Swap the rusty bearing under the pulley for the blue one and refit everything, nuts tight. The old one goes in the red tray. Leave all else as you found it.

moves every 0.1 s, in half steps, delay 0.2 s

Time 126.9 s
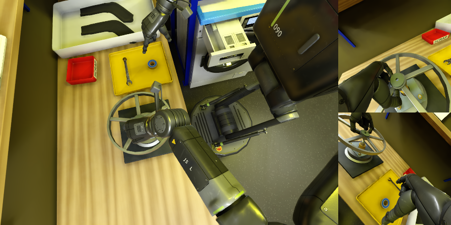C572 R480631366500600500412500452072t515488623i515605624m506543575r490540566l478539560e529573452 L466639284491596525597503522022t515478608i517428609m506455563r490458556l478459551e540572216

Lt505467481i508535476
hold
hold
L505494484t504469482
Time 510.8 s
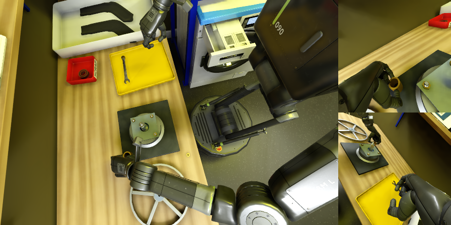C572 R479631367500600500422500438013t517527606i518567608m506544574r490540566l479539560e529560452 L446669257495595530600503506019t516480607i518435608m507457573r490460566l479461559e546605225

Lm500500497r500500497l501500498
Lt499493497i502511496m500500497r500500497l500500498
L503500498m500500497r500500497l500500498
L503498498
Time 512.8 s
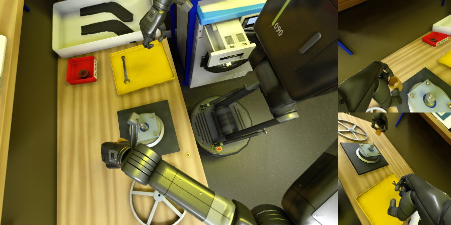C572 R479631367500600500422500438013t517527606i518567608m506544574r490540566l479539560e529561452 L453635268495595529600503506017t516477607i517434608m507455562r490457556l478458551e548593215

L537506557
L529516543
L518524524
L508526511e501508504
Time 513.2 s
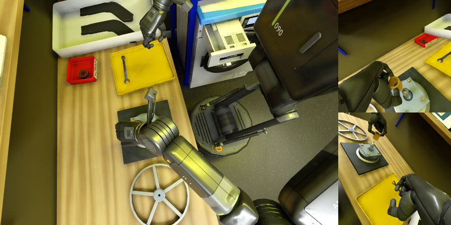C572 R479631367500600500422500438013t517527606i518567608m506544574r490540566l479539560e529561452 L461635282495595529600503506017t516477607i517434608m507455562r490457556l478458551e548597217

L504520502
L504508499
L503500498
hold
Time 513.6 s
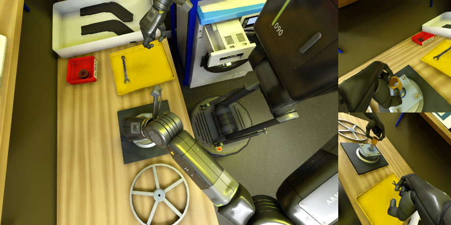C572 R479631367500600500422500438013t517527606i518567608m506544574r490540566l479539560e529561452 L464641287496595529600503506017t516477607i517434608m507455562r490457556l478458551e548599218

hold
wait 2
Lt498493496
L503498498
hold
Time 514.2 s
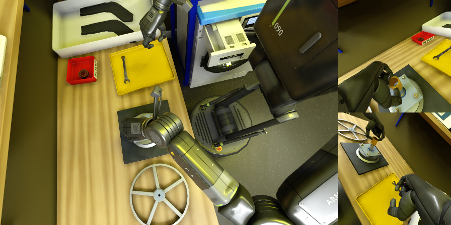C572 R479631367500600500422500438013t517527606i518567608m506544574r490540566l479539560e529561452 L464641287496595530600503506017t516477607i517433608m507455562r490457556l478458551e548599218

hold
hold
L502504496
L504512495
L504516495
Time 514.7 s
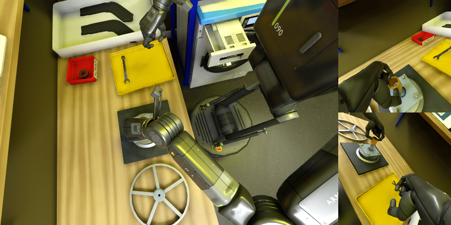C572 R479631367500600500422500438013t517527606i518567608m506544574r490540566l479539560e529561452 L464641286496595530600503506017t515477607i517433609m507455562r490457556l478458551e548599218

L503514498
L503508498
hold
hold
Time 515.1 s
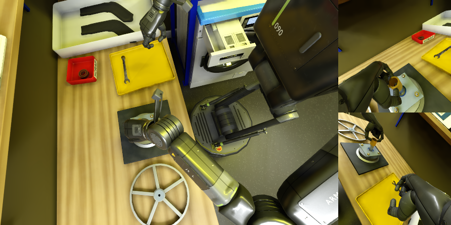C572 R479631367500600500422500438013t517527606i518567608m506544574r490540566l479539560e529561452 L465644286495595530600503506017t515477607i517433609m507455562r490457556l478458551e549601218

hold
L502510499
L502524499
L503540500
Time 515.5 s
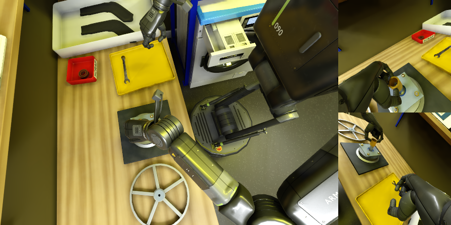C572 R479631367500600500422500438013t517527606i518567608m506544574r490540566l479539560e529561452 L465645286496595530600503506017t515476607i517433609m507455562r490457556l478458551e549601218

L502544499498500501500
L502542499
L502530499
L503516498
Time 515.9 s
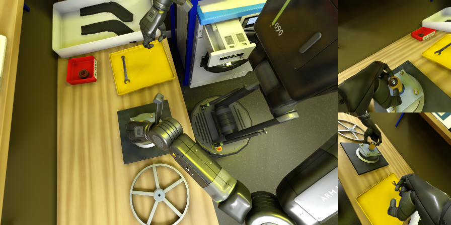C572 R479631367500600500422500438013t517527606i518567608m506544574r490540566l479539560e529561452 L465651286496595529600503506017t515476607i517433609m507455562r490457556l478458551e550604220

hold
hold
L502500499t500496498i501506498
Lt500501500i500501500
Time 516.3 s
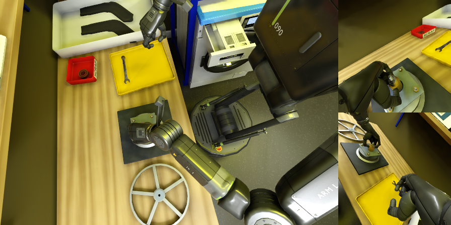C572 R479631367500600500422500438013t517527606i518567608m506544574r490540566l479539560e529561452 L464657286495596529600503506017t515476607i517433609m507455562r490457556l478458551e551606221

Li500499500
Lt500502500i500498500
Lt500502500i500498500
Lt499503500i499497500
Lt499508501i499491499m500501504r500500503l500501501
Lt499510505i498488503m500501506r500501504l500502505
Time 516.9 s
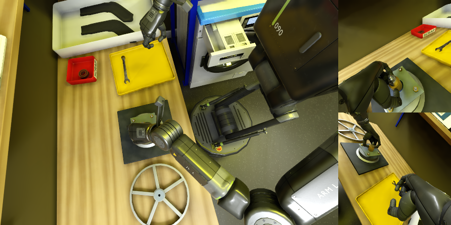C572 R479631367500600500422500438013t517527606i518567608m506544574r490540566l479539560e529561452 L465657286495596529600503506020t515479607i517431609m507455562r490457556l478458551e551606221

Lt500506503m500500507r500502507l500501504
Lm500500506
L502488499m500499506r500499503l500500502
L502474499m499500505r500500502
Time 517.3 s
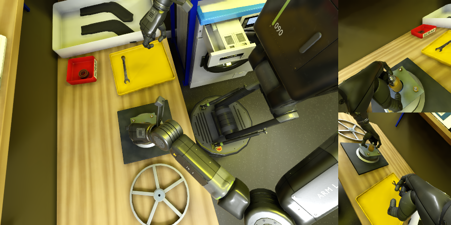C572 R479631367500600500422500438013t517527606i518567608m506544574r490540566l479539560e529561452 L465657286495596529600503506035t514488611i515419611m507456568r490459561l478460555e551606221

L502454499m499500505r500500502
L503436498m500500504l501500502e490468487
L506432485m500500501r500501501e496462478
L508436467500498500500m500500498r500501501
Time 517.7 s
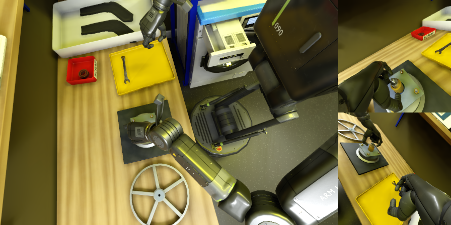C572 R479631367500600500422500438013t517527606i518567608m506544574r490540566l479539560e529561452 L464651286495596529600503506036t515488611i515418612m506456576r490459565l478460557e551605220

L514454448500496500500l500501501
L517472433500494500500
L523488416499494498500
L526496401499492498500
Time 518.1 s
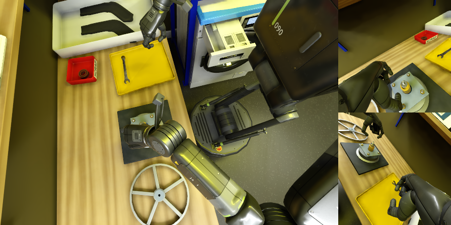C572 R479631367500600500422500438013t517527606i518567608m506544574r490540566l479539560e529560452 L466640279494596529600503508036t515488611i515418612m506456575r490460566l479461559e552598215

L527498393500492500500
L529500389500492500500
L530498386499492498500e565466457
L530498386497490500500e561462462
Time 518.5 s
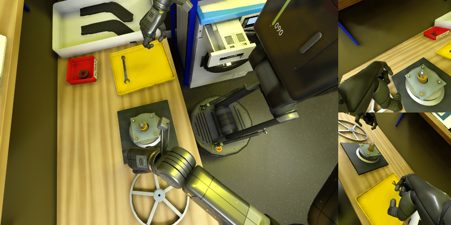C572 R479631367500600500422500438013t517527606i518567608m506544574r490540566l479539560e529560452 L470639262494596528599503512036t515488611i515418612m506456575r490460566l478461559e563594206

L527498388498490501500e559468469
L529500391500492500500
L527500398499492498500
L522502412499494498500
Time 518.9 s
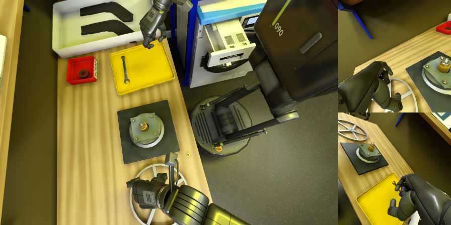C572 R479631367500600500422500438013t517527606i518567608m506544574r490540566l479539560e529561452 L476639239492596526598503518036t515488611i515418612m506456575r490460566l478461559e576588198

L516516428500494500500
L514536442498496501500
L511556462498496501500
L506570481
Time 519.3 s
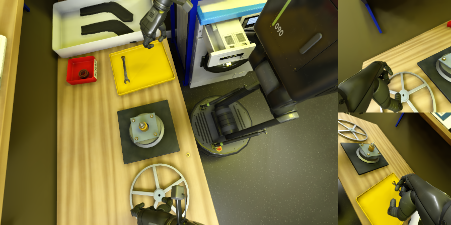C572 R479631367500600500422500438013t517527606i518567608m506544574r490540566l479539560e529561452 L480642220491596526597503523036t515488611i515418612m506456575r490460566l478461559e584584195

L504580495
L502586499
L501578502
L501556502
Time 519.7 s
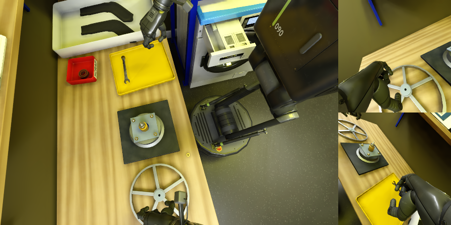C572 R479631367500600500422500438013t517527606i518567608m506544574r490540566l479539560e529561452 L481656215490596525597503524036t515488611i515418612m506456575r490460566l478461559e585588196

L500532500
L500516500
hold
L501500502
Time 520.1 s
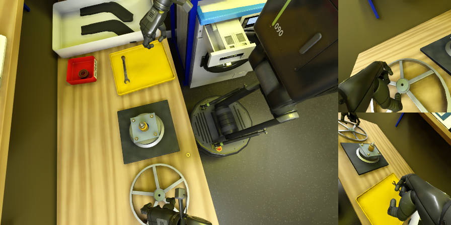C572 R479631367500600500422500438013t517527606i518567608m506544574r490540566l479539560e529561452 L481667215490596525597503525036t515488611i515418612m506456575r490460566l478461559e583594198

hold
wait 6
L501508504
L502520506
L502534506e490510507
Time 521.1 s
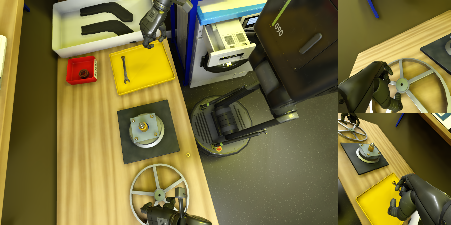C572 R479631367500600500422500438013t517527606i518567608m506544574r490540566l479539560e529561452 L481667216490596525597503525036t515488611i515418612m506456575r490460566l478461559e582594199

L502538503
L502536503500502500500
L503530500
L503516500
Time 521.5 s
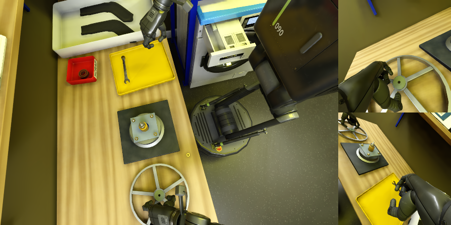C572 R479631367500600500422500438013t517527606i518567608m506544574r490540566l479539560e529560452 L481673217490596525597503525036t515488611i515418612m506456575r490460566l478461559e581596200

L500504500
hold
hold
Lt501497497i501503496
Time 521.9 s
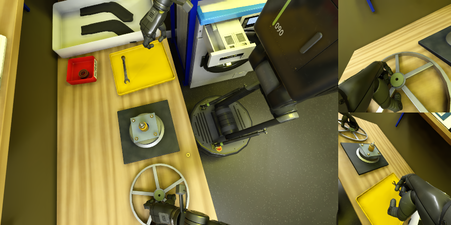C572 R479631367500600500422500438013t517527606i518567608m506544574r490540566l479539560e529560452 L482677217491596525597503524035t515488610i515418612m506456575r490460566l478461559e580598201

Lt501495496i501505496
Lt501495497i501505497
Lt501495498i501504499
Lt501495500i501505500
Lt501496500i501505500
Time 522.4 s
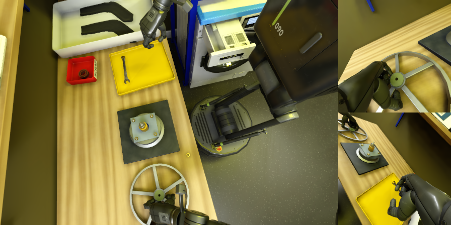C572 R479631367500600500422500438013t517527606i518567608m506544574r490540566l479539560e529561452 L482678217491596525597503524030t516484607i516422608m506456575r490460566l478461559e580598201

Lt500498500i500505500
Lt500496499i501506498m500500499
Lt501484495i503516492m500500497r500500497l501499498
Lt502473489i505525485
Lt502476491i504522488m500500497r500500497l501499497
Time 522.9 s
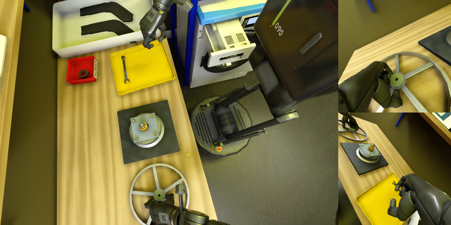C572 R479631367500600500422500438013t517527606i518567608m506544574r490540566l479539560e529560452 L482677217491596525597503524022t517479607i517428608m506456574r490460566l478461559e580598201

Lt501481493i503519491m501500497r500500497
Lt501486495i502515493m501500497r500500497l500500498
Lt502482493i504518491m500500497r500500497l500500498
Lt501485495i503515493m500500497r500500497l500500498
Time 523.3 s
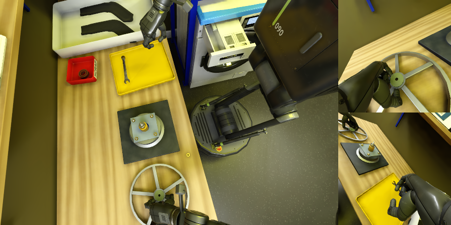C572 R479631367500600500422500438013t517527606i518567608m506544574r490540566l479539560e529560452 L482677217491596525597503524021t516478607i517428608m506456570r490460562l479460556e580598201

Lm500500497l500499498
L501488502t501480492i503520490m500500497r500499498l500499498
L501474502t501484494i503516492m500500497r500499498l500499498
L498446501i503517492m500500497l500499498
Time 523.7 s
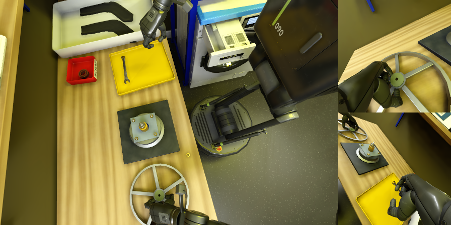C572 R479631367500600500422500438013t517527606i518567608m506544574r490540566l479539560e529561452 L482677217491596525597503524021t517478607i517428608m506456567r490460559l479460553e580598201

L498420501t502480492i504520490m500499498r499499499
L500394500t503476490i504523488
L501382502t503473488i505525485r500499499
L500380500t504470485i506528482r500498499
